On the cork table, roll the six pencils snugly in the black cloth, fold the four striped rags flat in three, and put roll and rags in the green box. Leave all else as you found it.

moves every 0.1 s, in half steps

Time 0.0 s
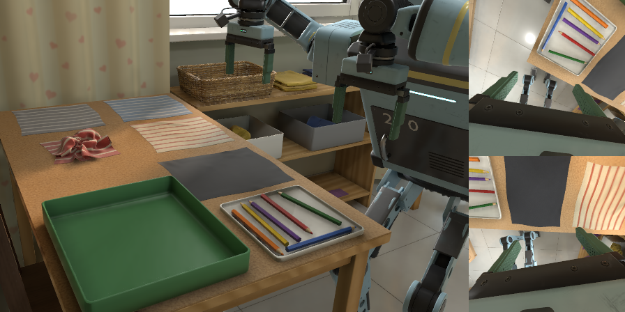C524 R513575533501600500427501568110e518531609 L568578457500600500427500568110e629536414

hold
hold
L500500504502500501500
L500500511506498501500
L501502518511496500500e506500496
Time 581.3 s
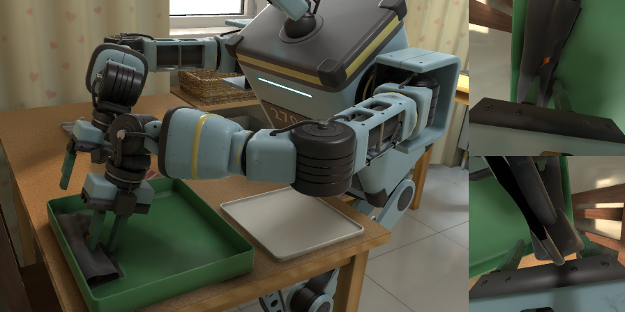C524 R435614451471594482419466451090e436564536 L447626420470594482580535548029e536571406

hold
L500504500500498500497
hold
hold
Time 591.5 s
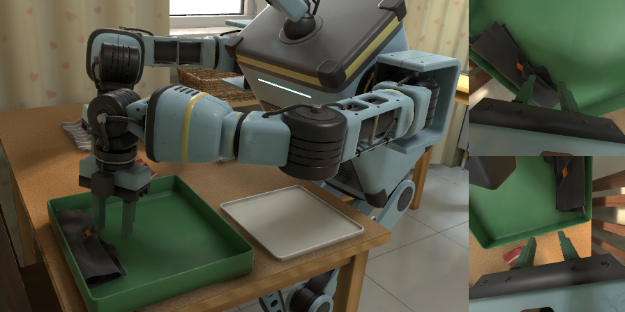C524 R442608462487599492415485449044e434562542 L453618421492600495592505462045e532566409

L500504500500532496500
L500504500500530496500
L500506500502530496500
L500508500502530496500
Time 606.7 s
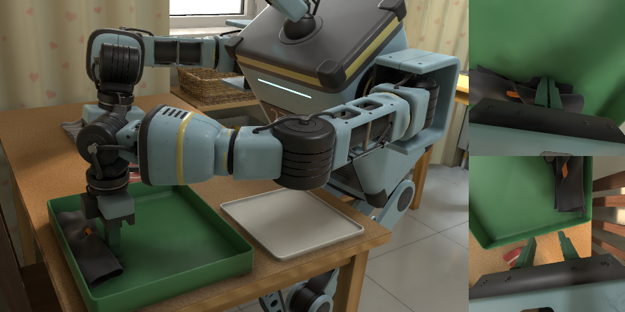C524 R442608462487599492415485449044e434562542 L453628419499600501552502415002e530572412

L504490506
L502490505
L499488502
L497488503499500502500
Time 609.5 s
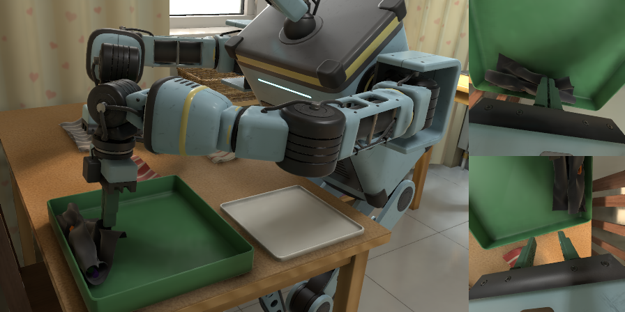C524 R442608462487599492415485449044e434562542 L450614422489599494552500415002e532565410

hold
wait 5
L497494501498500504500
L497488503496500505500
L497486503496500505500
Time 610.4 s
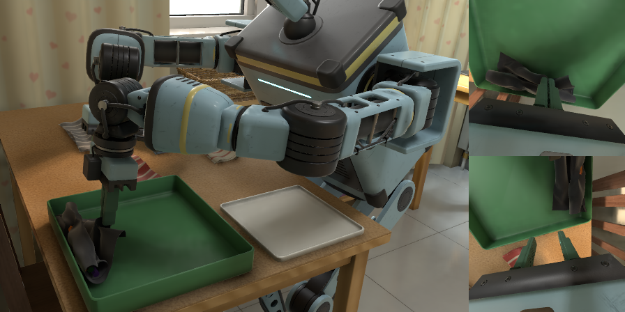C524 R442608462487599492415485449044e434562542 L450613422487599492552500414002e532565409

L497486503498500504500
L497486503498500504500
L497486503498500505500
L497488503498500505500
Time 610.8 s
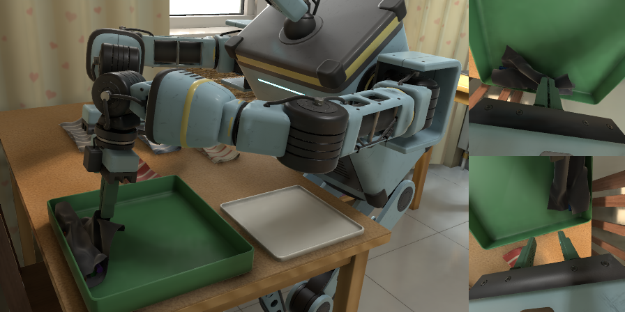C524 R442608462487599492415485449044e434562542 L449610423483598490552500414002e532563409

L497488501498500504500
L499486502497500503500e503486499
L499486502497500503500e505482498
L499486502498500505500e504492495
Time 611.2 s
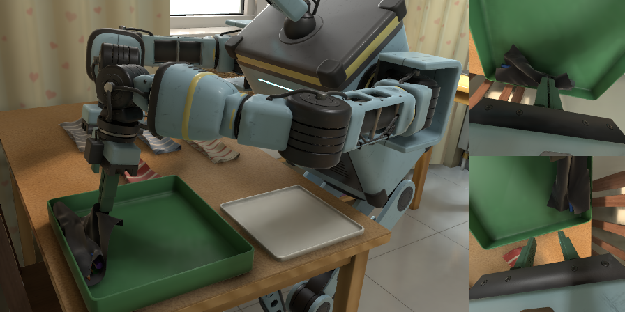C524 R442608462487599492415485449044e434562542 L449607424481597488552500414002e533561409

L500488500498500504500e503494497
L500486500498500504500e503494497
L500486500498500504500
L500492500497500503500
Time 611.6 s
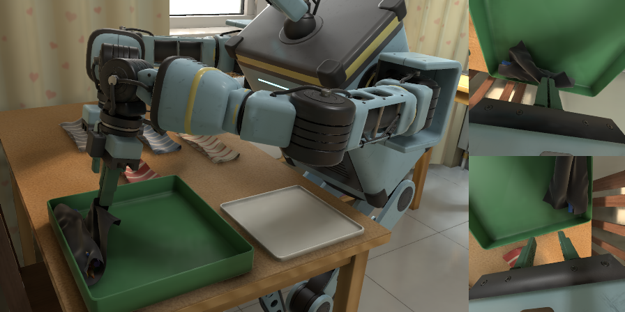C524 R442608462487599492415485449044e434562542 L449605424478597487552501414002e534560408

L498488499497500503500
L499492502
L499496502499500502500
hold
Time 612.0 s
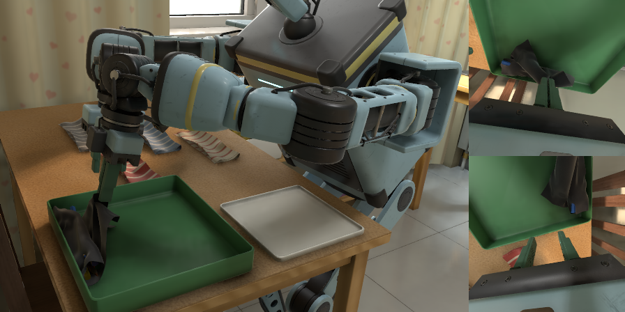C524 R442608462487599492415485449044e434562542 L449603424477596486552500415002e534559408

hold
hold
hold
hold
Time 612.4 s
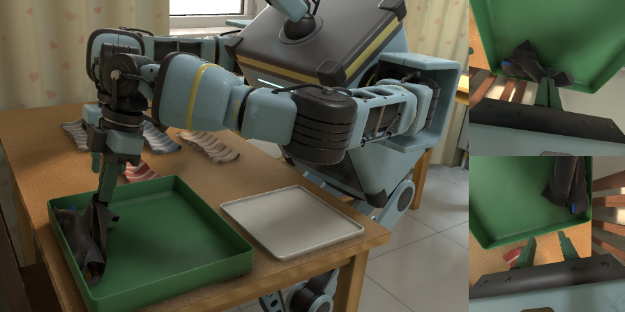C524 R442608462487599492415485449044e434562542 L449603424476596486552500415002e534559408

L509502504501500498500
L518504508502500496500
L523506508504500495500
L521508507505500493500
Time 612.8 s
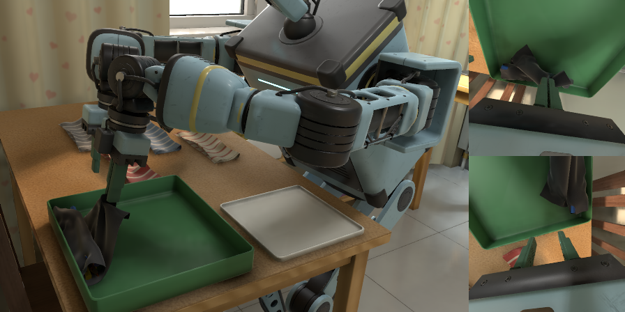C524 R442608462487599492415485449044e434562542 L452604425479597487552500415002e536560406

L520508509505500493500
L519510511502500495500
L520512509502500495500
L523516508503500493500
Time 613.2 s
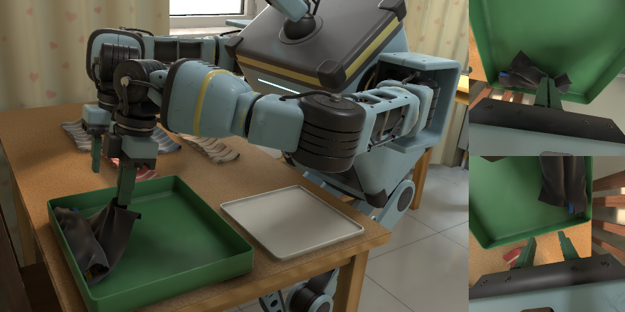C524 R442608462487599492415485449044e434562542 L457606427483598490552500415002e537561405

L523518508505500493500
L521522507505500493500
L521522507505500493500
L519522506503500493500
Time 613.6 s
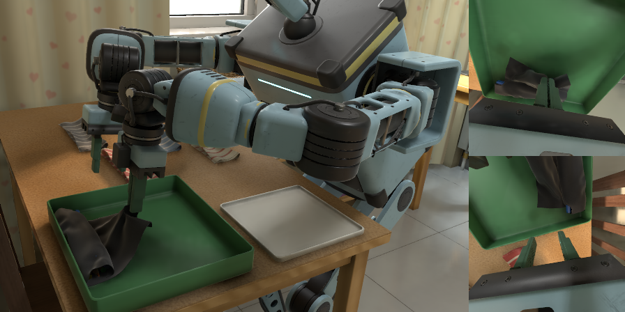C524 R442608462487599492415485449044e434562542 L461611429488599493552501415002e539564404

L517522505503500493500
L515522505503500493500e506506496
L514522504504500495500e503504497
L514522504504500495500
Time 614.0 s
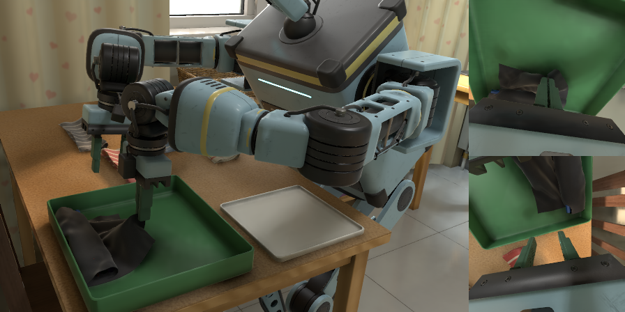C524 R442608462487599492415485449044e434562542 L464615430492600495552500415002e539565403

L514524504502500495500
L512522503502500495500
L507518503502500495500
L507516503504500495500
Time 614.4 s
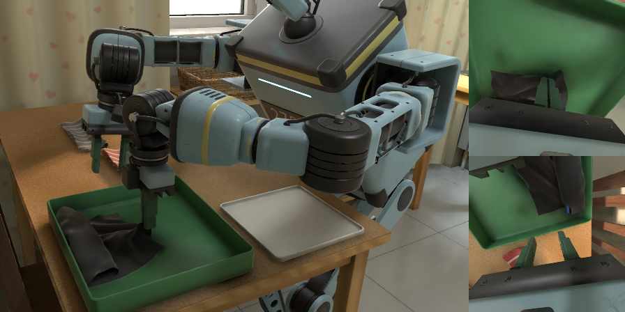C524 R442608462487599492415485449044e434562542 L467620430496600498552500415002e540568403

L507516503504500495500
L508516501502500495500
L505512502
L504508502501500498500
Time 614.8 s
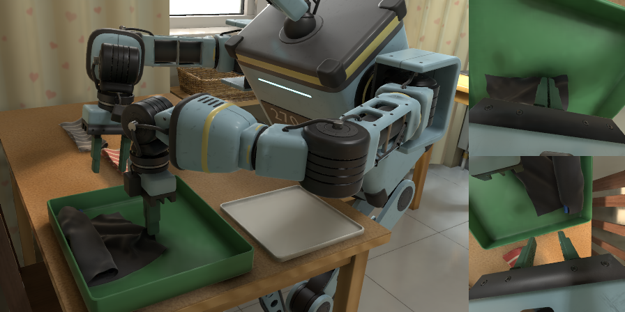C524 R442608462487599492415485449044e434562542 L468623431499600499552500415002e540570403

hold
hold
hold
hold
L503504499
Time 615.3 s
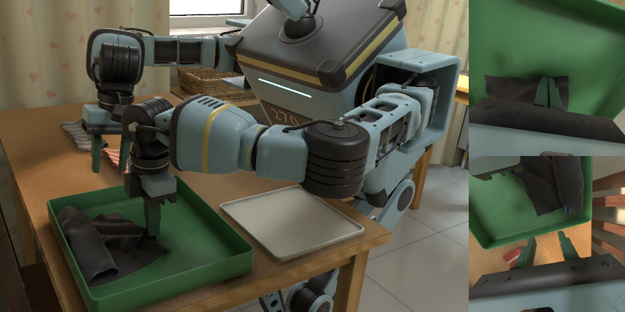C524 R442608462487599492415485449044e434562542 L468624431500600500552500415002e540570403

L505510498
L505512498
L503510499
L503510499
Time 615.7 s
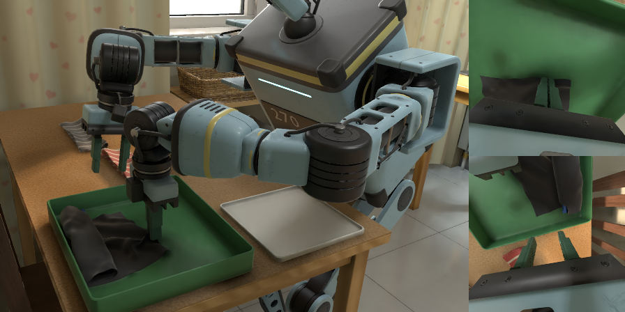C524 R442608462487599492415485449044e434562542 L469626431499600500552500415002e541571402

L503510499
L503508499
L500506500
L500506500
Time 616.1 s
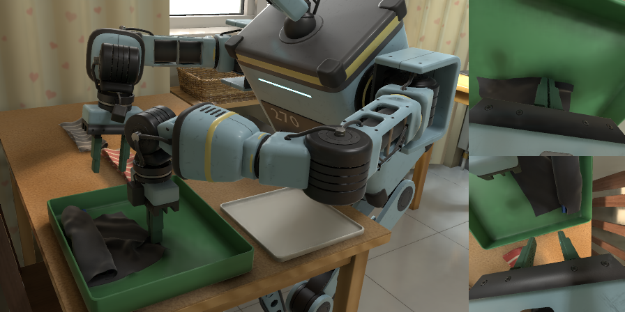C524 R442608462487599492415485449044e434562542 L470627430500600500552500415002e541572402

L500504500500502500510
L500502500500500500506
L500500500500500500509
hold
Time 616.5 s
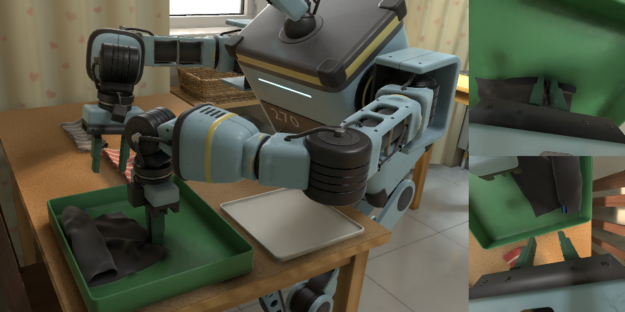C524 R442608462487599492415485449044e434562542 L470628430500600500552500414014e541572402

hold
hold
L500500500500500500508
hold
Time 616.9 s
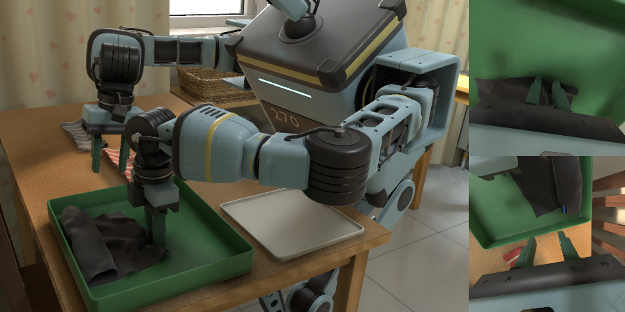C524 R442608462487599492415485449044e434562542 L470628430500600500552500414022e541572402

L500500500500500500508
hold
L500500500500500500508
hold
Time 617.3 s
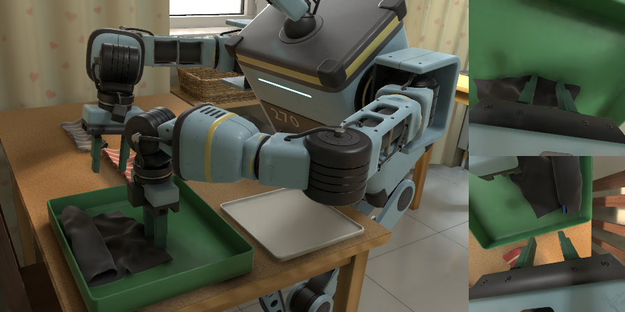C524 R442608462487599492415485449044e434562542 L470628430500600500552500414038e541572402

L500500500500500500506
hold
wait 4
L500500500500500500503
hold
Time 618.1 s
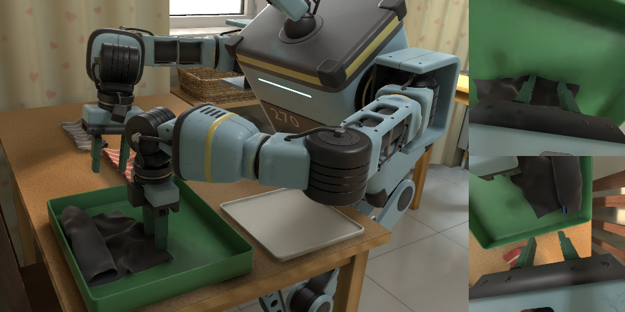C524 R442608462487599492415485449044e434562542 L470628430500600500552500414044e541572402

hold
L500500500500500500497
hold
hold
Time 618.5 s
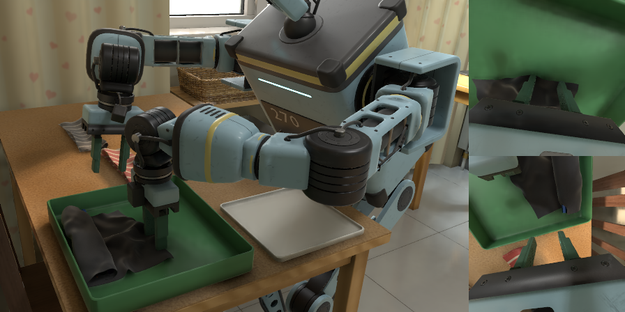C524 R442608462487599492415485449044e434562542 L470628430500600500552500414044e541572402

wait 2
L498492499
L500484500500500500503
L500480500
L500484500
